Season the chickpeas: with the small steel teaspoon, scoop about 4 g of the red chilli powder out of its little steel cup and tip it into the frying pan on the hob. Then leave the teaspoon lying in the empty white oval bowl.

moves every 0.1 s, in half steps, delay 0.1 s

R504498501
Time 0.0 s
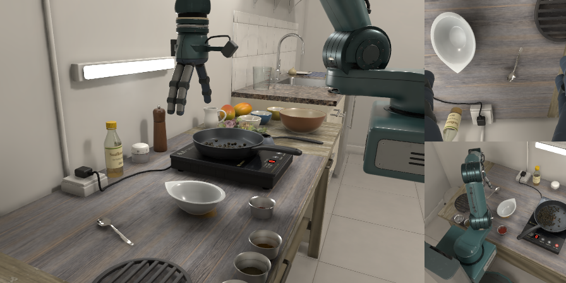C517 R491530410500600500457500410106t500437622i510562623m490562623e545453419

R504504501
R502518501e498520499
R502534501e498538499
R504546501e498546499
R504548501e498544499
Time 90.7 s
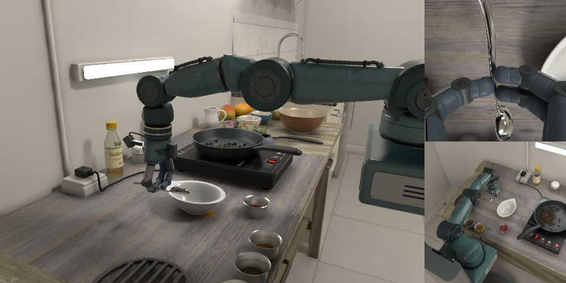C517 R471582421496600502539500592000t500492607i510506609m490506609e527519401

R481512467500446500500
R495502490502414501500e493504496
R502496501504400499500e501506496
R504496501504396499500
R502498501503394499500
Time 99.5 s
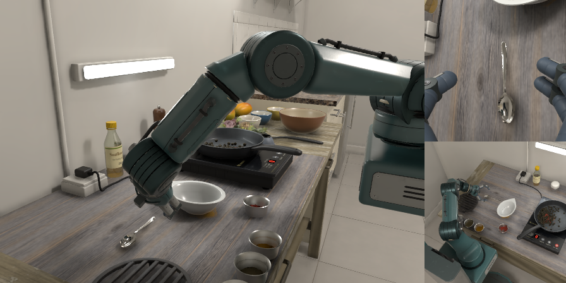C517 R472579409486563576581552472075t500455620i510545622m490544622e523508373

R580468506492486466500m500504501
R589476509494486465500t500499500
R597484511498486466500
R605492513499488468500i500501500
R609498515501490471500
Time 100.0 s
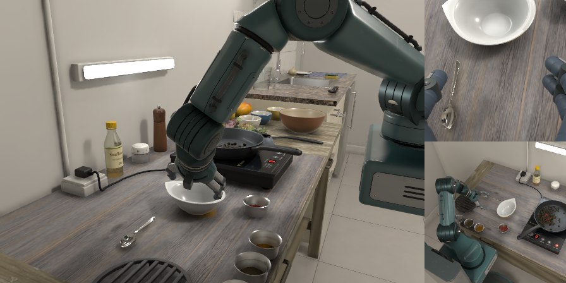C517 R495573410497570571596523482087t500449622i510550623m490550623e533489375

R608502517502492473500
R603504519503494478500
R599504526504494480500
R584510539505496485500
R562522549507498492500
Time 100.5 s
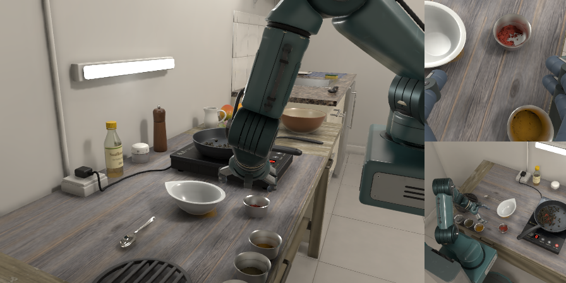C517 R522573415506568573599503490087t500449622i510550623m490550623e541482376

R538538552506500495500
R518550543505500497500
R504554535
R497552529502500501500
R498538520502500501500
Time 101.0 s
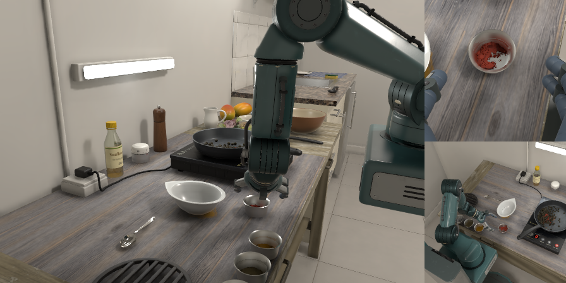C517 R529584426508565576599500490087t500449622i510550623m490550623e535490383

R501518511
hold
hold
hold
hold
R499498502
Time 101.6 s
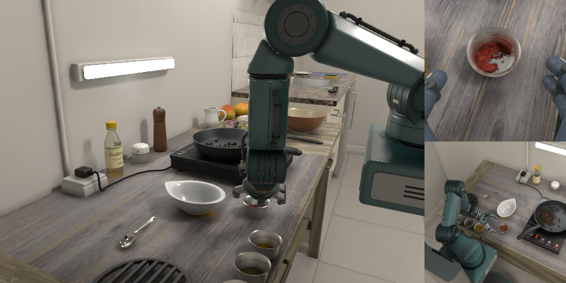C517 R529589428508564576599500490087t500449622i510550623m490550623e532495385

hold
R500500500
hold
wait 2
Rt500499500i500501500m500501500
Rt500496501i500504501m500504501
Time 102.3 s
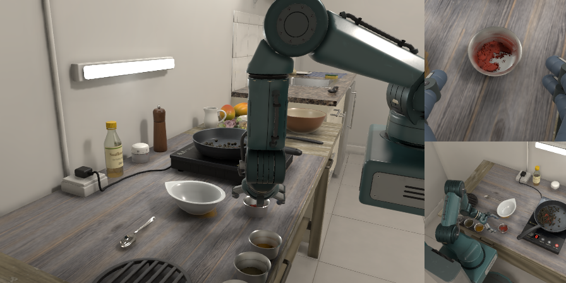C517 R528589428508564576599500490087t500449622i510550623m490550623e531495385

Rt500492501i500508501m500508501
Rt500491501i500510500m500510500
Rt500492499i500508499m500508499
Rt500495499
Ri500502500
Rm500501500
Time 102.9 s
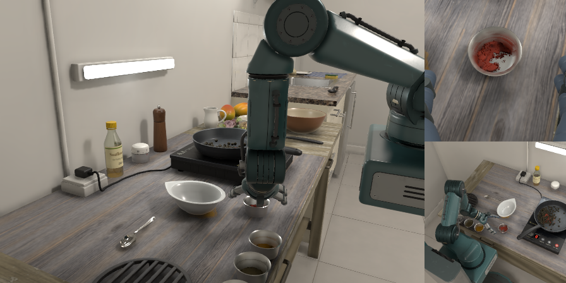C517 R528589428508564576599500490106t500438622i510562623m490562623e531495385

hold
R501506509t500509500i500490500m500491500
R502520520t500513500i500488500m500487500
R504530526t500512500i500489500
R504530528t500502500i500500501m500500501
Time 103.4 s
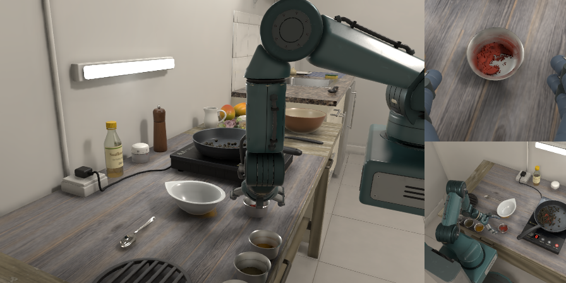C517 R528591431508564576599500490092t500446622i510553624m490552623e530497387

R504526528i500498500m500498500
R504524526t500499500
R505522525t500503500i500498499m500497499
R504518522t500502500i500501500m500501500
R504512516t500506500i500497500m500497500
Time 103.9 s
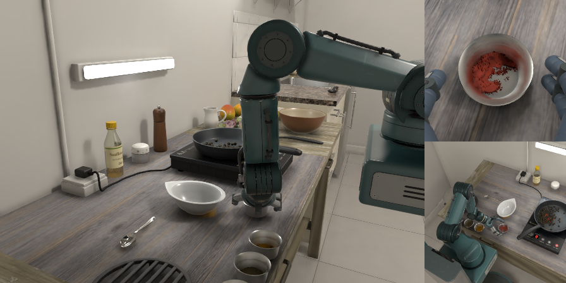C517 R529598438508564576599500490087t500448623i510550624m490549623e528504394

R504504508t500501500i500499500m500499500
Rt500504500i500496500m500495500
Rt500499500i500500499m500501500
Rt500503500i500496500m500496500
Rt500503500i500496500m500496500
Rt500504500i500495500
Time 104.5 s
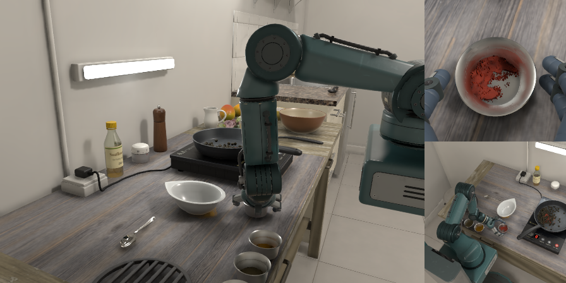C517 R529599439508564576599500490081t500451623i510547623m490547623e527505396

Rt500503500i500496500m500496500
Rt500503500i500496500m500496500
Ri500495500m500496500
Rt500503500i500495500m500495500
Rt500503500i500495500m500495500
Rt500503500i500495500m500495500
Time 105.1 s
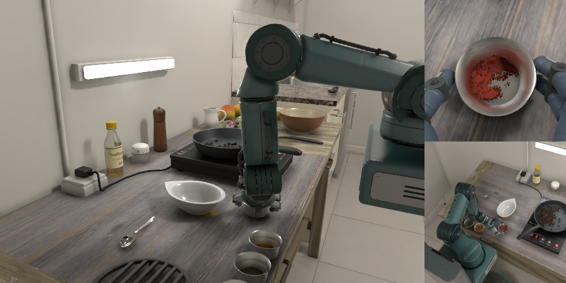C517 R529599439508564576599500490067t500457623i510539623m490539623e527505396

Rt500503500i500495500m500495500
Rt500503500i500495500m500495500
Rt500504500i500495500m500495500
Rt500499500i500501500m500495500
Ri500501500m500495500
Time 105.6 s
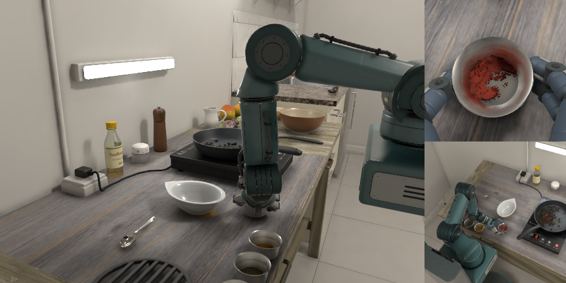C517 R529599439508564576599500490058t500461622i510534623m490532623e527505396

Rt500500499i500499500m500499500
Rt500506500i500496500m500499500
Rt500510499i500493499m500497499
Rt500511500i500492499m500494499
Ri500492499m500493499
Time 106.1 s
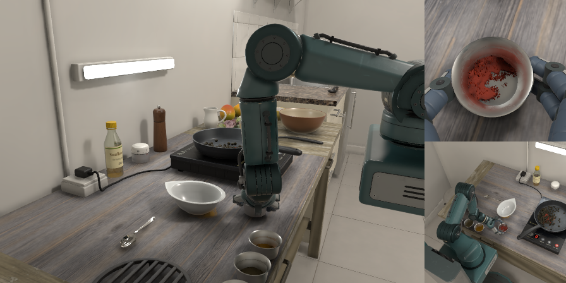C517 R529599439508564576599500490056t500462622i510534623m490531623e527505396

Rt500510499i500491499m500491499
hold
hold
hold
hold
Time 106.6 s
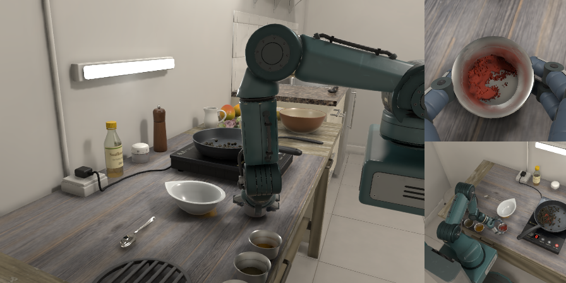C517 R529599439508564576599500490054t500463622i510533623m490530623e527505396

hold
hold
R502488501
R502474501502500501500
R502460501513502498500
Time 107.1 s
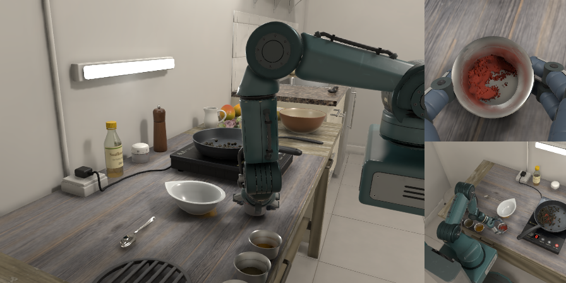C517 R529599439508564576599500490054t500463622i510533623m490530623e528505396

R502452501528504498500
R502450501535504496500
R500452500535504496500
R500456500535504496500
R502462501535506496500
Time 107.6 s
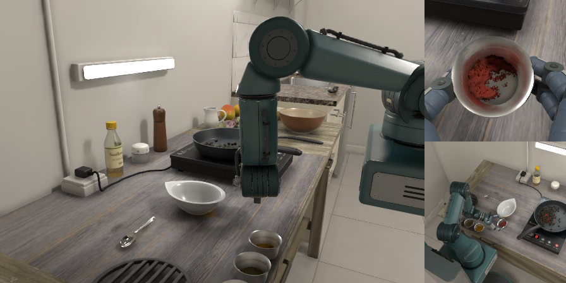C517 R529586439511546588599500487054t500463622i510533623m490530623e527503389

R502468501535506494500
R502476501535504494500
R502484501535504494500
R502490501531504489500
R502496501514498456500e494536492
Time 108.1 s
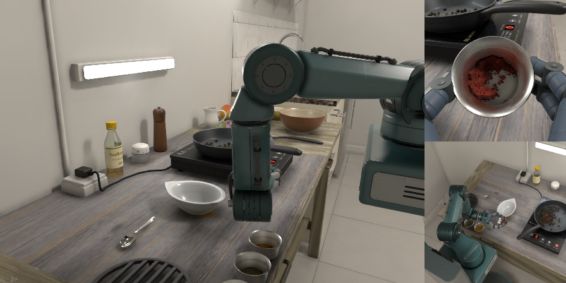C517 R529578439518512598598499482054t500463622i510533623m490530623e524513384

R501498503493494420500
R503498503484494403500
R502500501481494400500
R502500501481494400500
R502500501481496400500
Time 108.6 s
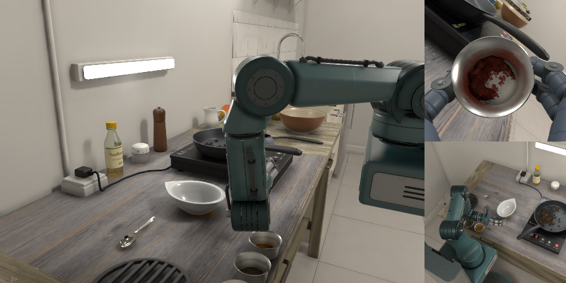C517 R529578439518505598578438489054t500463622i510533623m490530623e521517384

R504498501481496400500e494500498
R504498501483494407500
R502498501489496442500
R501500503496498478500
hold
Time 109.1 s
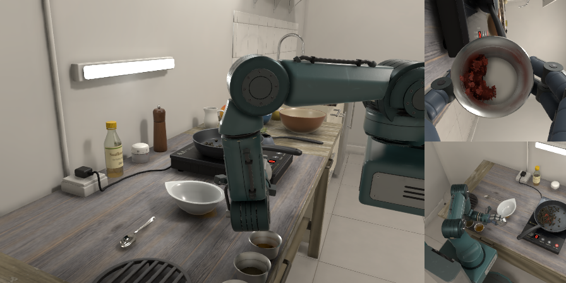C517 R529578439519505598509400504054t500463622i510532623m490530623e519517384

R502498501500500500500
hold
hold
hold
hold
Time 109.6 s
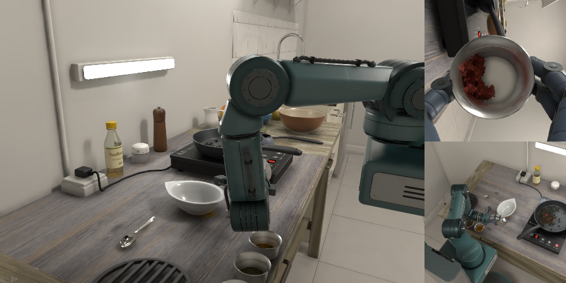C517 R529578439519505598507400504053t500463622i510532623m490530623e519517384

hold
R504500501
hold
Re492498498
hold
Re482498497
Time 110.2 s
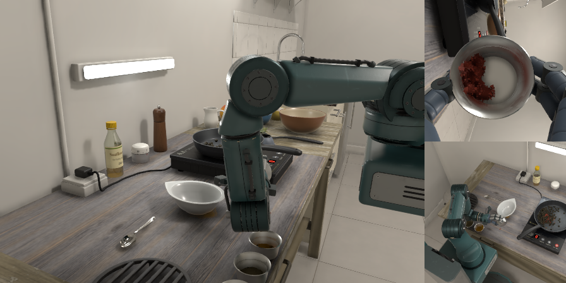C517 R529578439519505598507400504053t500463622i510532623m490530623e518517384

hold
R502498501
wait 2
R504500501495498496500
R504502501488492490500
R504502501483488486500
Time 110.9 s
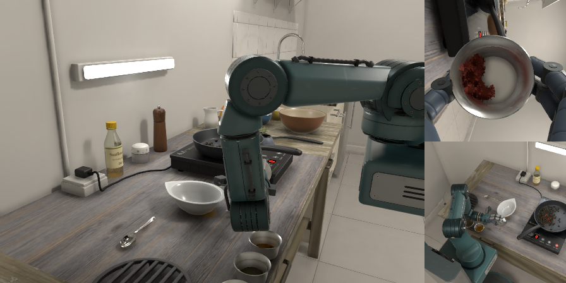C517 R529578439518506598507400504053t500463622i510532623m490530623e518517384

R504502501481488488500e470474482
R504502501479488487500
R506504506478486485500
R505502506479484485500
R503502499481484486500
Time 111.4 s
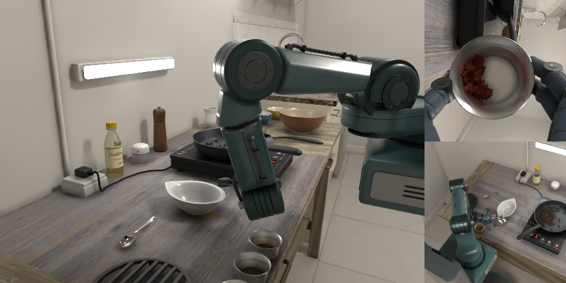C517 R529579439509522597492403522053t500463622i510532623m490530623e515510382

R504502499481486486500
R502502501481486486500
R501502503482484484500
R503502503484482485500
R504504501484482485500
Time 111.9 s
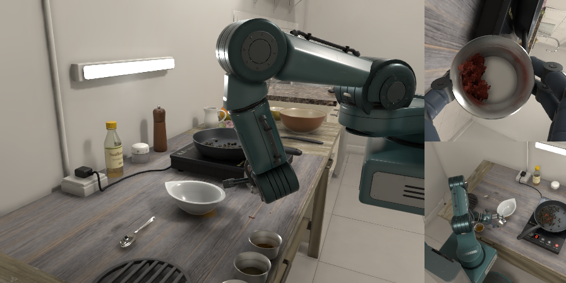C517 R529580439499537593475410536053t500463622i510532623m490530623e516504383

R504504501484482485500
R504502501484482483500
R502504501486484485500
R501506503490490493500e504490526
hold
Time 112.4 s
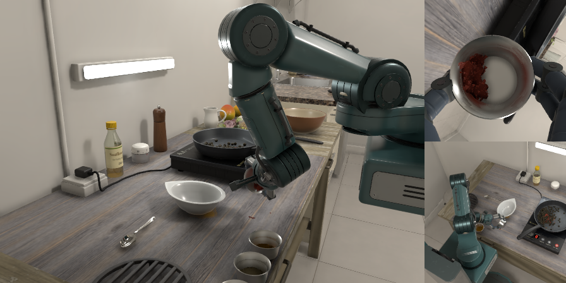C517 R529582439492550586458420542053t500463622i510532623m490530623e516499387

hold
hold
hold
hold
R502496501497504510500e513488512
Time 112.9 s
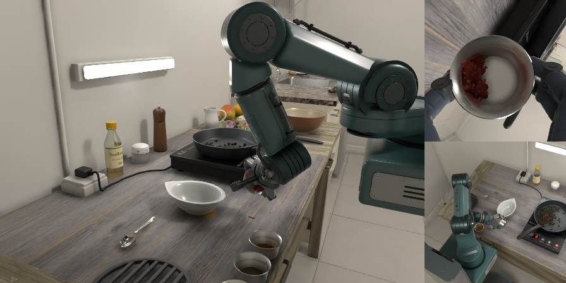C517 R529583439490553584455422543053t500463622i510532623m490530623e517498390

R504494499495514524500
R506496500496520534500
R502498501495522538500
R499500502493526544500
R502498501491540562500
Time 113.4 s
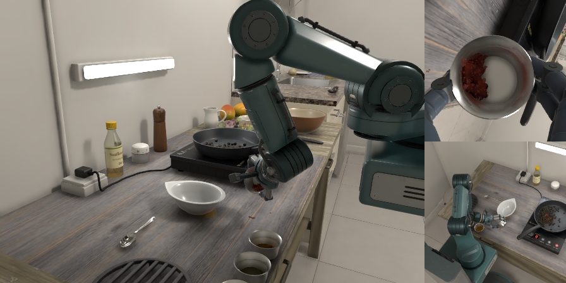C517 R529582439489553584478416551053t500463622i510532623m490530623e519497392

R504498501490552581500
R504500501489558589500e524498505
R502500501489558591500e540492506
R504498499488560593500e554488500
R504498501488560593500e549490496
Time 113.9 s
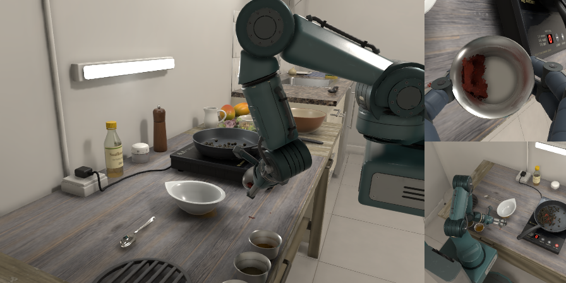C517 R529582439490554584550430551053t500463622i510532623m490530623e523496394

R503498503488558593500
R503502503489556582500
R504512501489548549500
R504522499486538517500
R504540499484534504500
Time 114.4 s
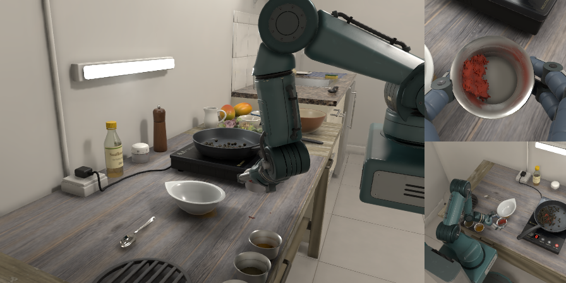C517 R530583439493555583600499509053t500463622i510532623m490530623e531494393

R504554499483534501500
R504552501481534500500
R504544501483530501500
R504534501487522502500
R502526501493512502500
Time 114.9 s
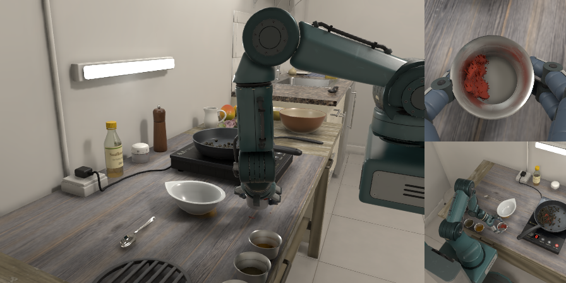C517 R531595438516567573598500478053t500463622i510532623m490530623e525500397

R502518501496504501500
R502512501497502501500t500507499i500494499m500494499
R502504501499500502500t500502500i500498500m500498500
Rt500499500i500501500m500501500
Rt500498500i500503500m500503500
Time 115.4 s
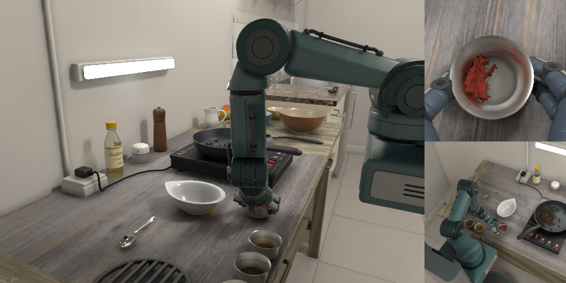C517 R531600438520570569596500473054t500462622i510532623m490530623e524503399

Rt500497500i500504500m500504500
Rt500496500i500506500m500506500
Rt500488500i500513500m500516500
Ri500513500m500516500
Rt500493500i500510500
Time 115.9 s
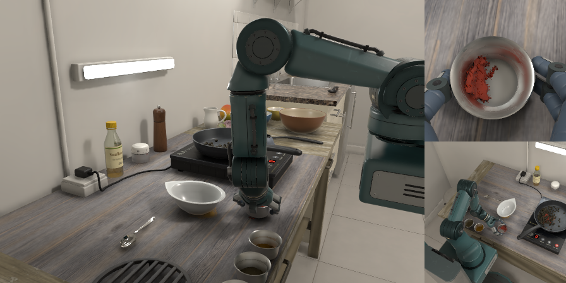C517 R531600438519569569596500473067t500457622i510539623m490537624e524503398

hold
hold
hold
hold
hold
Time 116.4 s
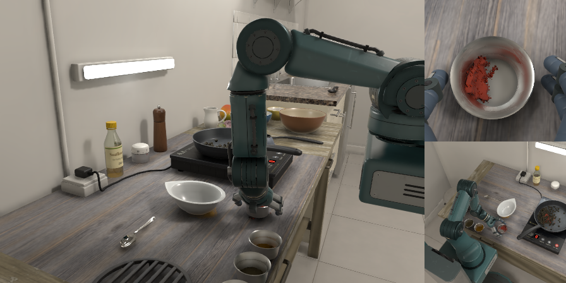C517 R531600438519569569596500473084t500450622i510549623m490549623e524503398

hold
hold
hold
hold
R499482489
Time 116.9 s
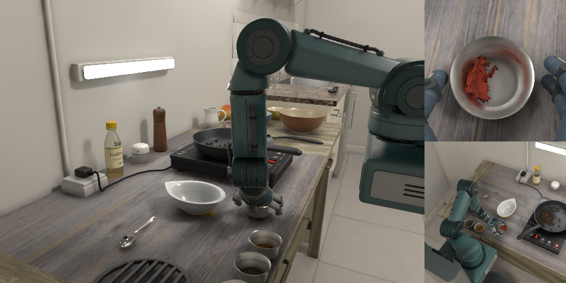C517 R531600438519569569596500473085t500450622i510549623m490549623e524503398

R495462475
R494446465498500499500e523448461
R494438465496500501500
R494430467493500502500
R494432473489500503500
